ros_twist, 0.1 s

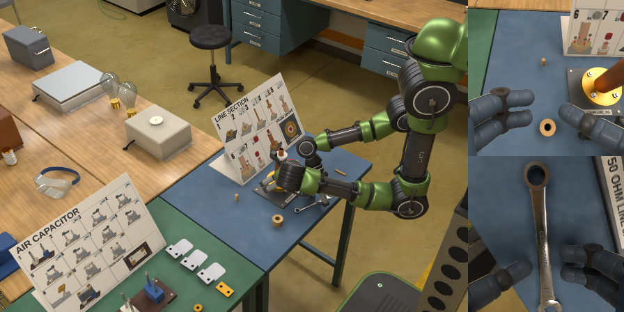R 395 138 886, 0 0 -100, 95 -31 -1, 26, tips 0 -22 130, 12 21 131, -12 21 131. L 470 318 1086, 65 -5 -76, -9 -100 -1, 23, tips 0 21 129, 12 -20 131, -12 -20 130. Base. Camera -219 1215 2200, 52 -54 -66, -75 -66 -4

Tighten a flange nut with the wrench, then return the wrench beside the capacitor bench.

right_twist: {linear: {x: -0.003, y: 0.003, z: -0.006}, angular: {x: 0.00, y: 0.00, z: 0.00}}
right_gripper: {position: 0.026}
right_thumb: {thumb_x: 0.000, thumb_y: 0.000, thumb_z: 0.000}
right_index: {index_x: 0.000, index_y: 0.000, index_z: 0.000}
right_middle: {middle_x: 0.000, middle_y: 0.000, middle_z: 0.000}
left_twist: {linear: {x: 0.000, y: 0.000, z: 0.000}, angular: {x: 0.00, y: 0.00, z: 0.00}}
left_gripper: {position: 0.023}
left_thumb: {thumb_x: 0.000, thumb_y: 0.000, thumb_z: 0.000}
left_index: {index_x: 0.000, index_y: 0.000, index_z: 0.000}
left_middle: {middle_x: 0.000, middle_y: 0.000, middle_z: 0.000}
cmd_vel: {linear: {x: 0.000, y: 0.000}, angular: {z: 0.00}}
